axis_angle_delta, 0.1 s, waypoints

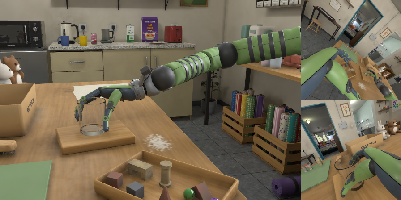R 903 -205 861, 60 54 -60, 76 -61 21, 79, tips 15 -6 145, 22 89 145, 5 88 145. L 531 202 1073, 33 -88 -34, -92 -38 7, 118, tips 15 27 141, 23 -110 144, 6 -110 144. Camera 935 584 1135, -23 -94 -27, -97 24 1

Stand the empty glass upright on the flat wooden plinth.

right position: 0.0 -0.1 0.0; rotation: -0.63 0.27 0.73 0.5; gripper: 6.4; thumb: 0.1 2.5 0.4; index: -0.1 -2.4 -0.4; middle: -0.1 -1.1 -0.2
left position: 0.0 0.1 0.0; rotation: -0.04 -0.12 -0.99 0.8
